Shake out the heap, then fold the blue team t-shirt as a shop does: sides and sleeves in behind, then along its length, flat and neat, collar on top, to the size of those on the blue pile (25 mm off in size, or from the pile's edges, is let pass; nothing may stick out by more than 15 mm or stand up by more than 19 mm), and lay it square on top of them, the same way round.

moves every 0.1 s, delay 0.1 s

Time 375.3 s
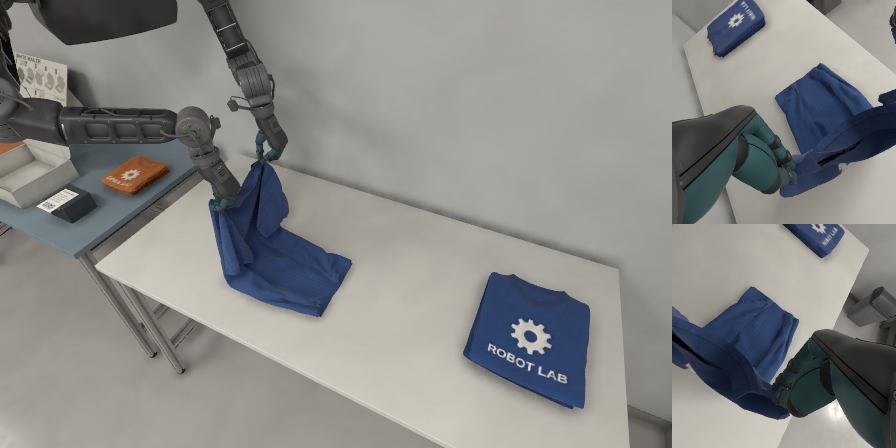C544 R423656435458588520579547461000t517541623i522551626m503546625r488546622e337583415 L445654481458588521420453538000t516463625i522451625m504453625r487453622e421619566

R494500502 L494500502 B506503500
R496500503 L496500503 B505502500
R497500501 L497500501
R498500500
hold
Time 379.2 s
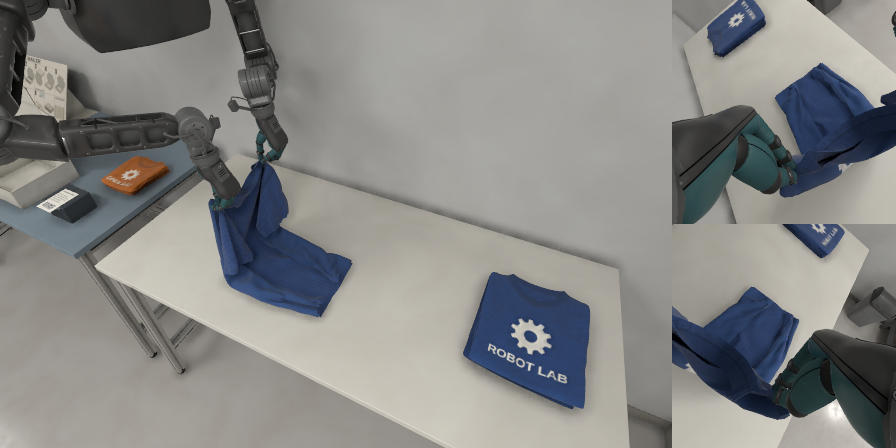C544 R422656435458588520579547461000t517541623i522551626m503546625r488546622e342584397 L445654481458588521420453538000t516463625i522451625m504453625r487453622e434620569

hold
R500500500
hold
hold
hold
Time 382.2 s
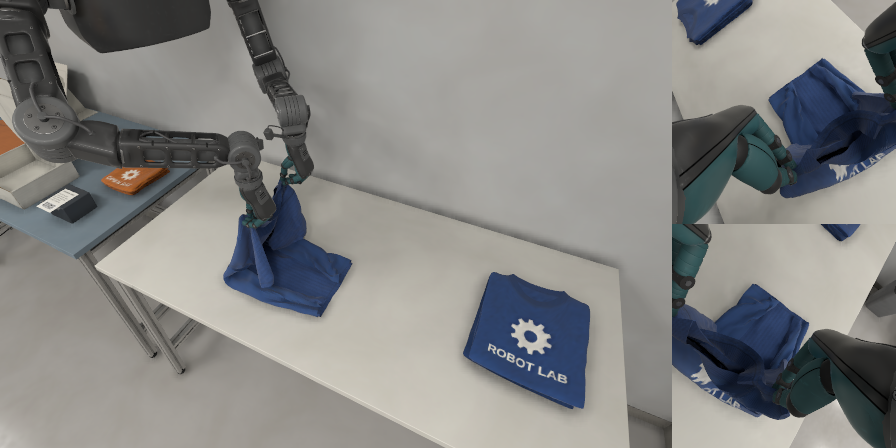C544 R442668432447580526572559465000t517542623i522551626m503546625r488546622e365589407 L461666470447581526427441535000t516463625i522451625m504453625r487453622e444620554

hold
hold
hold
hold
hold
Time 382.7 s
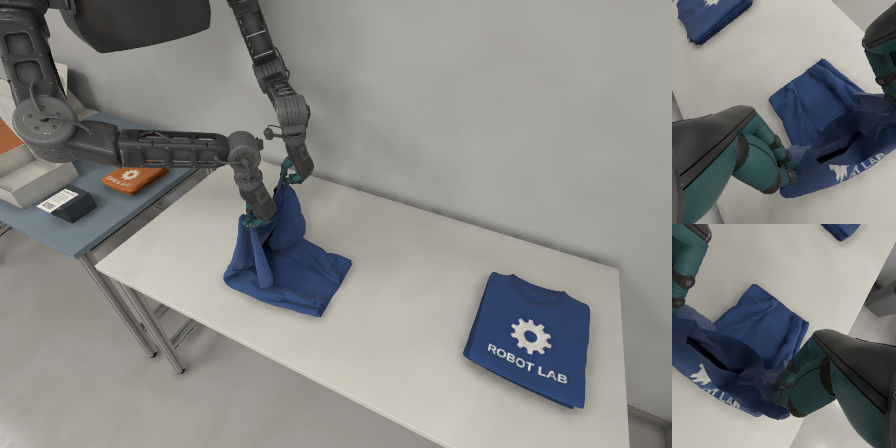C544 R442668432447580526572559465000t517542623i522551626m503546625r488546622e365589407 L461666470447581526427441535000t516463625i522451625m504453625r487453622e444620554

hold
hold
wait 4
R503503497 L503503497501500501500
R506506494501500501500 L506506495
R509509492501500502500 L509509492501500502500
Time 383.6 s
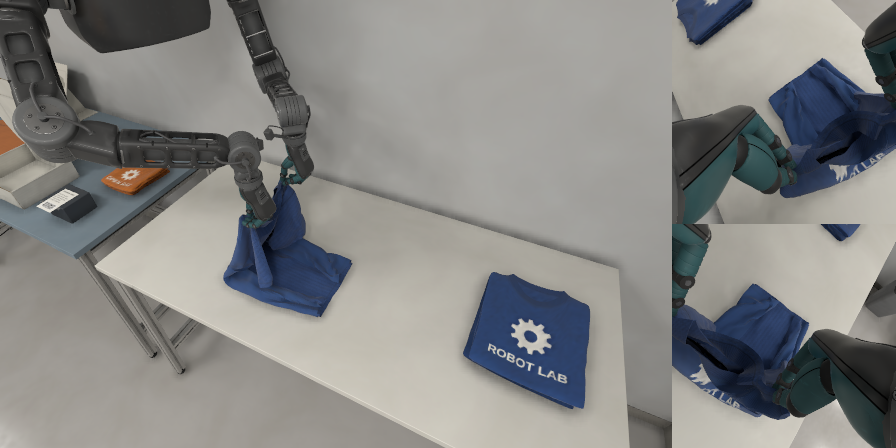C544 R442668431446580526572560465000t517542623i522551626m503546625r488546622e366589407 L462667470446580527428440535000t516463625i522451625m504453625r487453622e445620552

R511510493501500503500 L510511492501500503500
R512511492501500503500 L512511491501500503500e514496489
R513511492502500503500 L514512491501500502500e520493491
R514512492502500503500 L515513492501500502500e517494489
R514513493501500502500 L514513493501500503500
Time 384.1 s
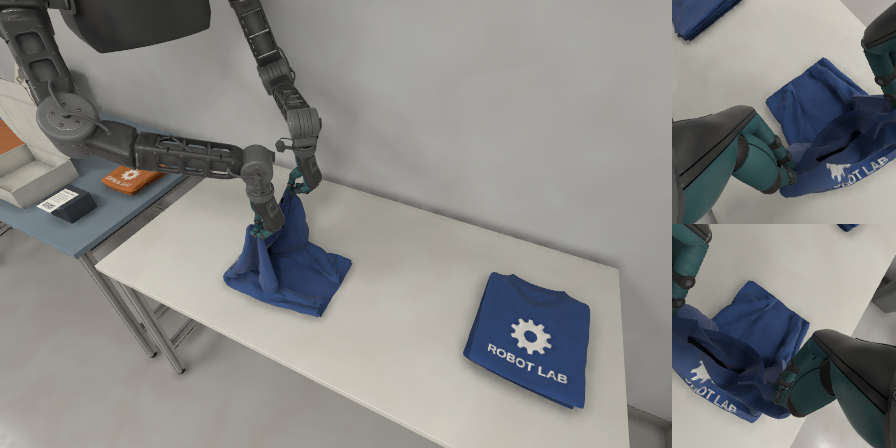C544 R448674427442576528569565467000t517542623i522552626m503546625r488546622e376590414 L468672465443577528431436534000t516463625i522451625m504453625r487453622e452618546

R513512494501500502500 L513512493501500503500
R512511494501500502500 L512511494501500502500
R511509494500500502500 L510509494501500502500
R508508496500500502500 L508508496501500502500
R505504498 L505505498
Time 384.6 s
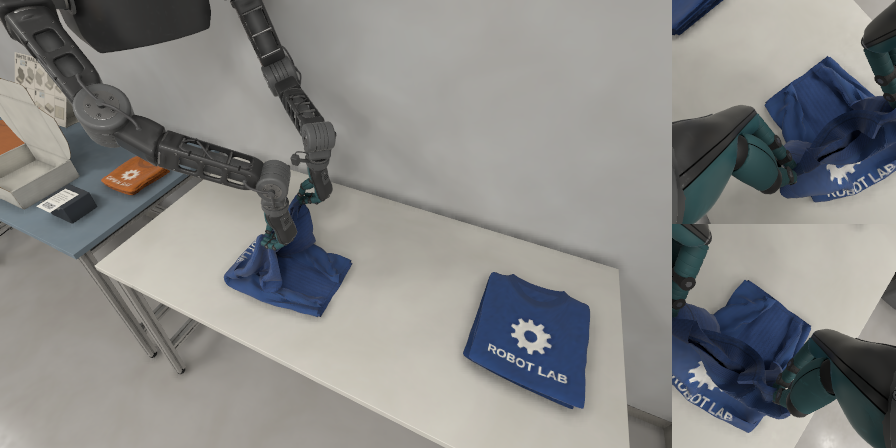C544 R454679424439574530566568468000t517542623i522552626m503546625r488546622e385589422 L474678462439574530434432532000t516463625i522451625m504453625r487453622e454616541

hold
hold
L500500500
hold
hold
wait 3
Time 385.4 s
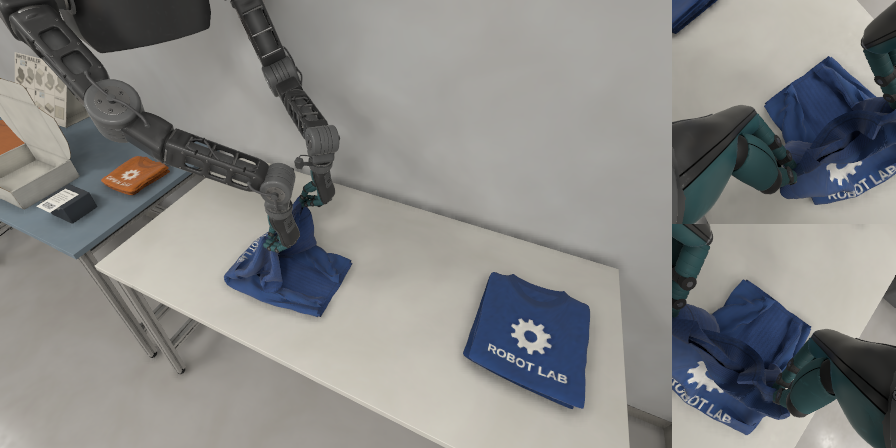C544 R455680424439573530566568468000t517542623i522552626m503546625r488546622e388589425 L475679462439573530434432532000t516463625i522451625m504453625r487453622e455616540

R499500501 L499500500 B501501500
R498500501 L498500501
R497500501 L497500502 B503501500
R495500501 L496500502 B504501500
R495500502 L496500502 B505502500
R495500504 L495500503 B506503500
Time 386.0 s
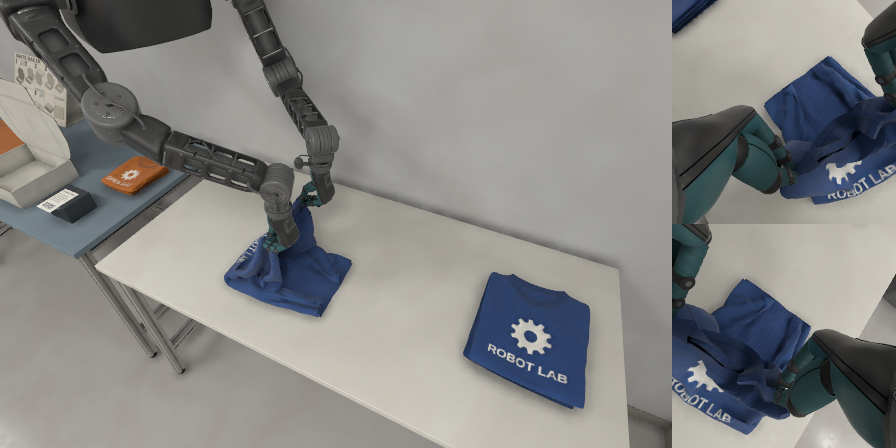C544 R455680424439573530566568468000t517542623i522552626m503546625r488546622e387590422 L475679462439573530434432532000t516463625i522451625m504453625r487453622e456617540

R493501504 L493500504 B507503500
R492500503 L493500503 B508503500
R491500504 L492500503 B509503500
R491500505 L491500505 B509503500
R491500505 L490500505 B510504500
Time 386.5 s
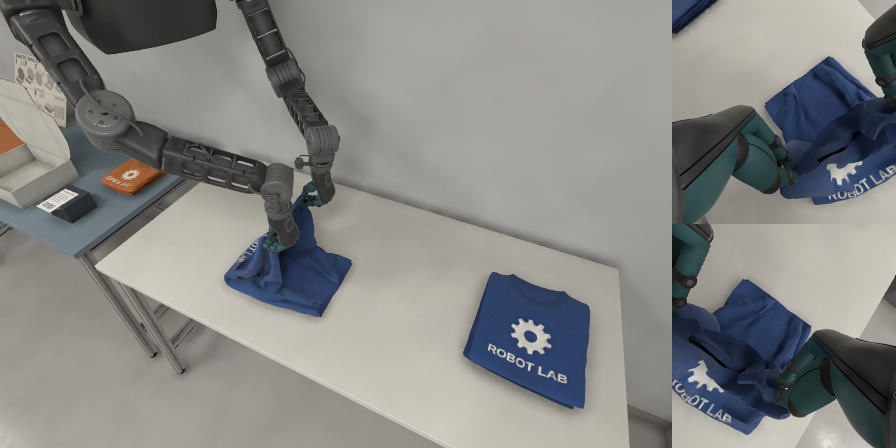C544 R455680424439573530566568468000t517542623i522552626m503546625r488546622e386591417 L475679462439573530434432532000t516463625i522451625m504453625r487453622e458618541

R489500505e490500491 L489500506 B511504500
R489500506 L489499506 B512504500
R488499505 L488500505 B513505500
R487500507 L487500507 B513505500
R488500506 L487500507 B514505500
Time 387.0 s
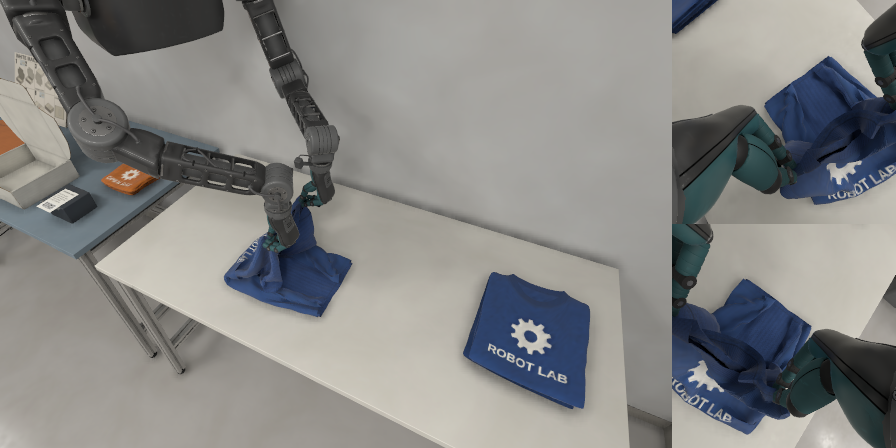C544 R455681424439573529566568468000t517542623i522552626m503546625r488546622e386592411 L475679462439573530434432532000t516463625i522451625m504453625r487453622e460619542

R486500506 L486500506 B514505500
R486500508 L486500507 B515506500
R485499508 L486500507 B515506500
R485500507 L485500508 B516505500
R484500507 L484500507 B516505500
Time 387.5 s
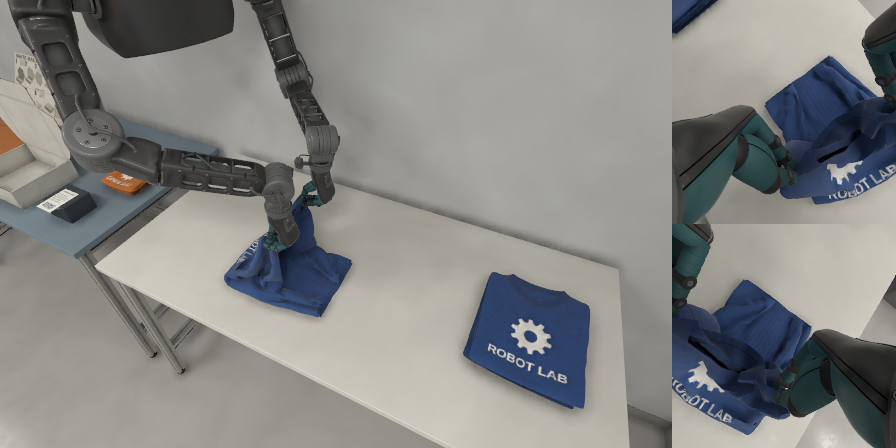C544 R455680424439573529566568468000t517542623i522552626m503546625r488546622e386594402 L475679462439573530434432532000t516463625i522451625m504453625r487453622e464620543

R484500507 L484500508 B516506500
R485500509 L486500509 B516507500
R485500508 L485500508 B516506500
R484500508e488499494 L484500507 B517506500
R483500507 L483501507 B517506500
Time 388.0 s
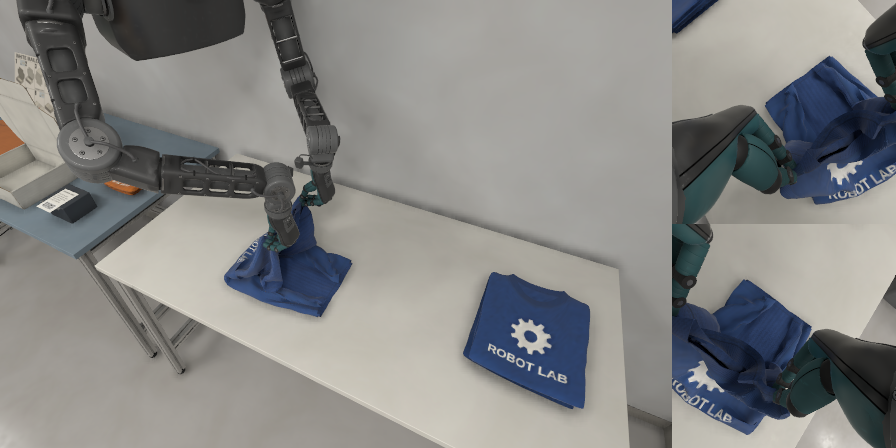C544 R455680424438573529566568468000t517542623i522552626m503546625r488546622e387594397 L475679462439573530434432532000t516463625i522451625m504453625r487453622e467621545

R485500508501500500500 L485500509 B516506500
R484500508 L485500508 B516506500
R484500508 L484500508 B516506500
R486500506 L486500507 B516506500
R485500507 L485500508 B516506500
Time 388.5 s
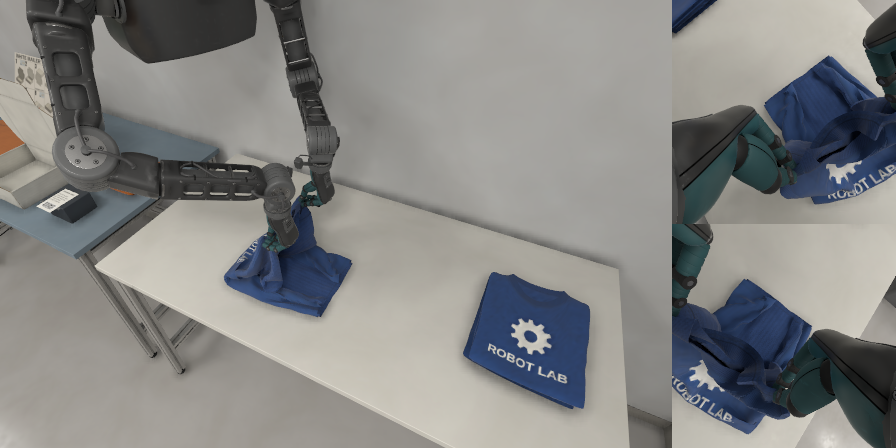C544 R455680424439573530566568468000t517542623i522552626m503546625r488546622e389595389 L475679462439573530434432532000t516463625i522451625m504453625r487453622e472621546

R485500508 L485500508 B515506500
R486500507 L486500506 B515505500
R487500507 L487500507 B514505500
R486500505 L487500506 B513505500
R488500508 L488500508 B513505500
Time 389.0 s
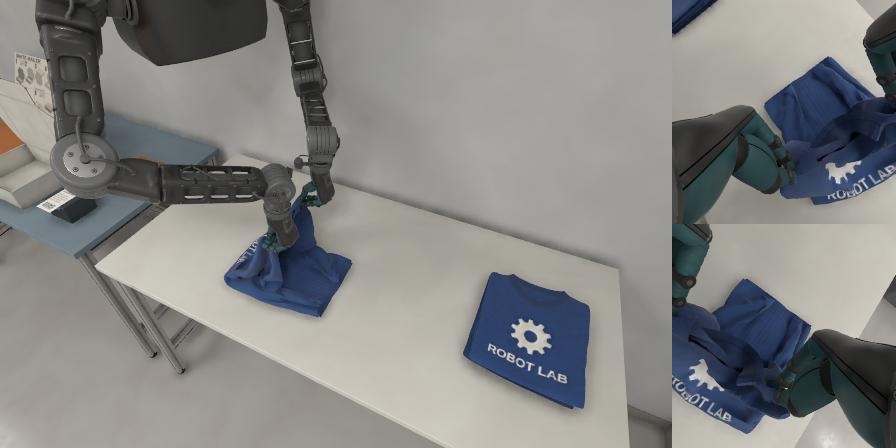C544 R455680424439573530566568468000t517542623i522552626m503546625r488546622e390595384 L475679462439573530434432532000t516463625i522451625m504453625r487453622e476620547

R487500506 L487500505 B513505500
R490499505 L489500505 B512504500
R490500505 L490500505 B511504500
R489500504e495498497 L490500505 B510504500
R491500505 L491500505 B509503500
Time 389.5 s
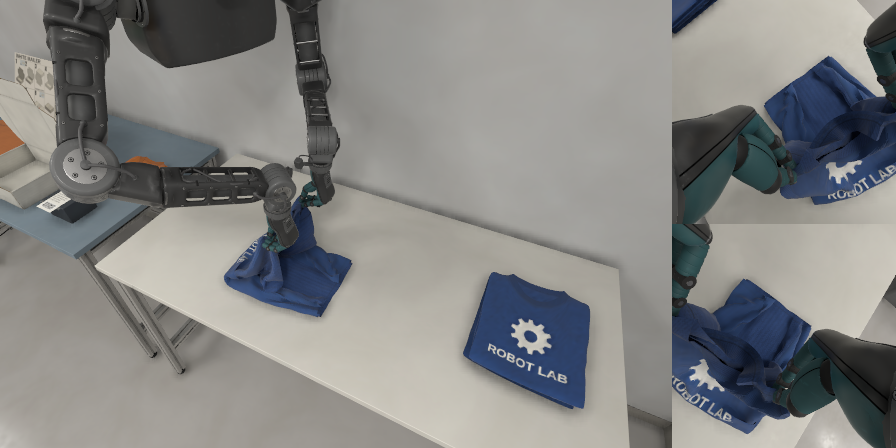C544 R455681424438573530565569468000t517542623i522552626m503546625r488546622e392595381 L475679462439573530434432532000t516463625i522451625m504453625r487453622e479620547

R493499503 L491500504 B508503500
R492500504 L492500503e500498504 B508503500
R494501505 L495500504 B507503500
R495500502 L495500502 B506502500
R495500503 L495500503 B505501500
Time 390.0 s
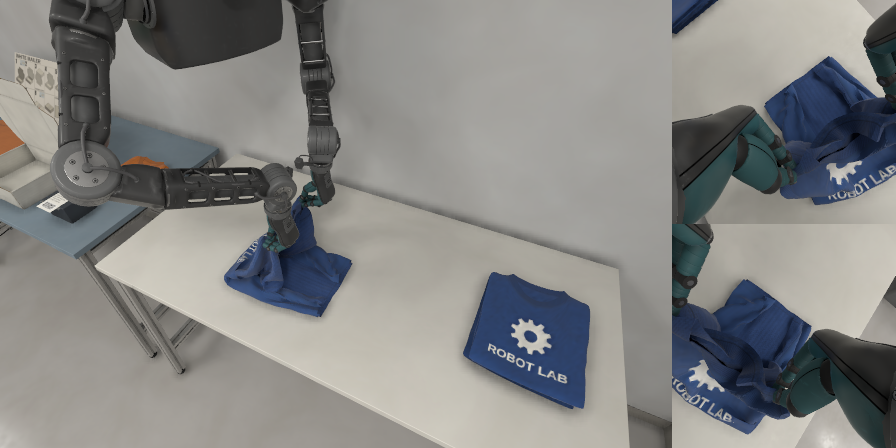C544 R455680424438573530566568468000t517542623i522552626m503546625r488546622e394594378 L475679462439573530434432532000t516463625i522451625m504453625r487453622e482619547

R495500501 L496500501 B504502500
R498500501 L498500501
R499500502 L499500502 B502500500
hold
hold
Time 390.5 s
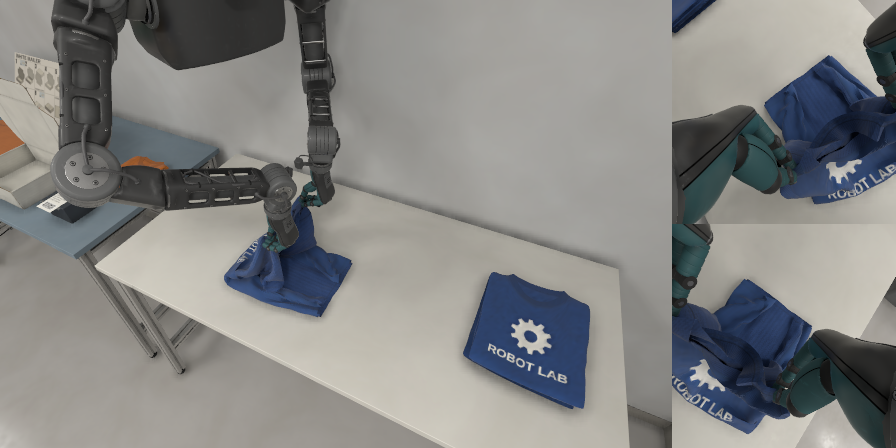C544 R454680424438573530565569468000t517542623i522552626m503546625r488546622e394594378 L475679462439573530434432532000t516463625i522451625m504453625r487453622e482619547

hold
hold
hold
hold
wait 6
R502501497 L503501499
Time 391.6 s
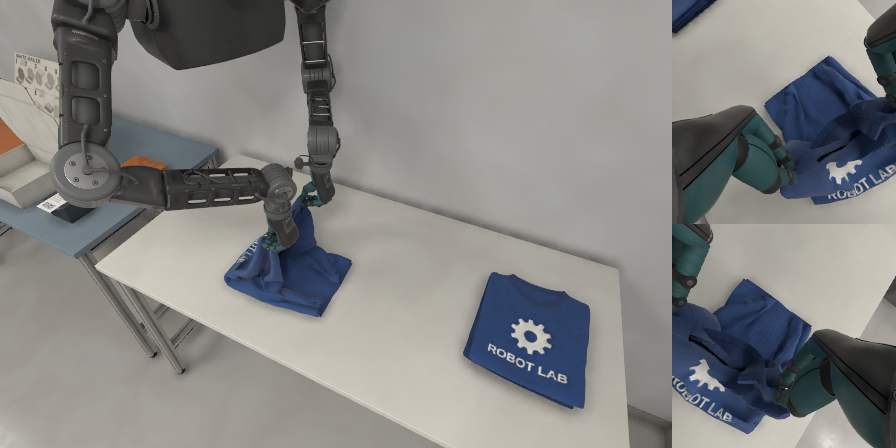C544 R455680424438573530566569468000t517542623i522552626m503546625r488546622e394594378 L475679462439573530434432532000t516463625i522451625m504453625r487453622e482619547

R505503495501500501500 L507503499501500501500
R507503493501500502500 L510504498501500502500
R508504492501500502500 L511504498501500502500
R508504491501500502500 L512504498501500502500
R508505490501500502500 L513504497501500502500
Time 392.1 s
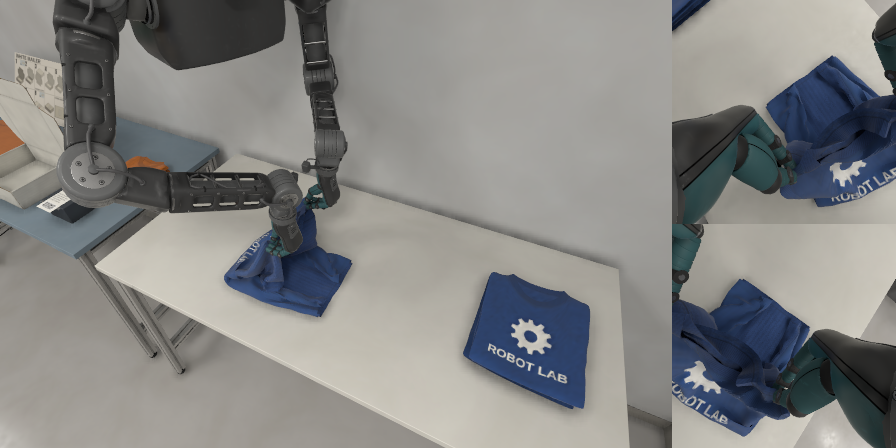C544 R458682420436571531563571469000t517542623i522552626m503546625r488546622e397595378 L480681461437571531436429531000t516463625i522451625m504453625r487453622e485620545

R510505489501500503500 L514505497501500503500
R510505489501500503500 L515505498501500503500
R511505488501500502500 L516505498501500503500
R511505488501500502500 L515505497501500502500
R511506487501500503500 L516506497502500502500
